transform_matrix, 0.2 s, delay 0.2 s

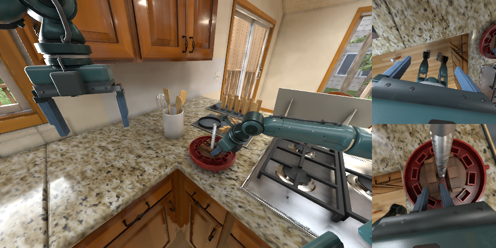R 472 -285 73, 46 23 -86, 45 -90 0, 29. L 408 85 301, 0 0 -100, 0 -100 0, 110. Base. Camera 116 -29 435, 83 -28 -48, -31 -95 0
right matrix: 0.766 0.446 0.464 0.472 0.381 -0.895 0.231 -0.285 0.519 0.000 -0.855 0.073; gripper: 0.029
left matrix: 1.000 0.001 0.000 0.408 0.001 -1.000 -0.001 0.085 0.000 0.001 -1.000 0.301; gripper: 0.110
base: 0.000 0.000 0.000

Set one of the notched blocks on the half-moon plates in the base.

right matrix: 0.842 0.245 0.480 0.489 0.211 -0.969 0.126 -0.327 0.496 -0.005 -0.868 0.102
